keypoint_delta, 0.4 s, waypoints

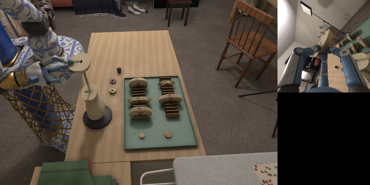R -253 449 524, 93 0 37, 0 100 0, 9, tips 0 -18 146, 7 7 143, -7 7 143. Base. Camera 803, 0 75 66, 100 0 0

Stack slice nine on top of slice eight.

R500511497498503506498494506t500526484i498483494m503482493 B500500500
